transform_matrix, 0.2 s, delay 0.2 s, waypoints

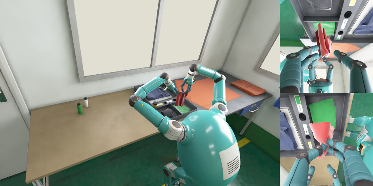R 406 -147 1023, -1 17 -98, -100 -1 1, 0, tips 0 -5 143, 12 6 145, -12 6 145. L 428 -56 1037, 0 -66 -75, 100 -4 3, 39, tips 0 28 145, 12 -28 146, -12 -28 146. Base. Camera -348 805 1727, 70 -45 -55, -49 -87 8
right matrix: 0.010 -1.000 -0.007 0.406 -0.985 -0.011 0.174 -0.147 -0.175 0.005 -0.985 1.023; gripper: 0.000; thumb: 0.000 -0.005 0.143; index: 0.012 0.006 0.145; middle: -0.012 0.006 0.145
left matrix: 0.051 0.999 -0.001 0.428 0.747 -0.039 -0.664 -0.056 -0.663 0.033 -0.748 1.037; gripper: 0.039; thumb: 0.000 0.028 0.145; index: 0.012 -0.028 0.146; middle: -0.012 -0.028 0.146
base: 0.000 0.000 0.000

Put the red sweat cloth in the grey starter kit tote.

right matrix: 0.010 -1.000 -0.011 0.406 -0.986 -0.012 0.165 -0.147 -0.165 0.009 -0.986 1.023; thumb: 0.000 0.011 0.133; index: 0.012 -0.006 0.138; middle: -0.012 -0.007 0.138
left matrix: 0.098 0.995 -0.003 0.432 0.680 -0.069 -0.730 -0.075 -0.726 0.070 -0.684 1.028; gripper: 0.034; thumb: 0.000 0.026 0.145; index: 0.012 -0.026 0.146; middle: -0.012 -0.026 0.146
